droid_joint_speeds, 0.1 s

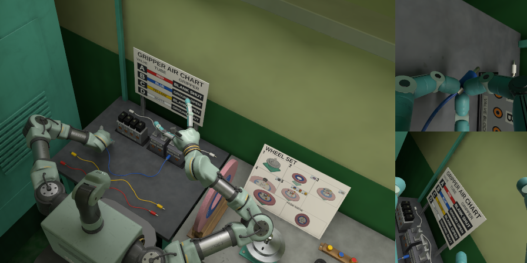R joints 98 41 -55 128 -140 64 -61, 484 -17 590, 66 75 -7, 75 -64 13, 142, tips 0 -82 147, 71 41 147, -71 41 147. L joints 86 58 -121 104 49 -78 -41, 558 459 60, 56 43 -71, 52 48 70, 8, tips 0 12 131, 10 -5 133, -11 -5 132. Torso joints 393. Base. Camera -321 -472 1637, 58 27 -77, 52 -85 9

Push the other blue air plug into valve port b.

[0.00, 0.00, 0.00, 0.00, 0.00, 0.00, 0.00, 0.00, 0.000, 0.000, 0.000, 0.000, 0.000, 0.000, 0.000, 0.000, 0.000, -0.03, 0.13, -0.07, 0.05, -0.73, 0.72, -0.66, 1.00, 0.000, 0.000, 0.000, 0.000, 0.000, 0.000, 0.000, 0.000, 0.000, 0.000, 0.000, 0.000, 0.00]
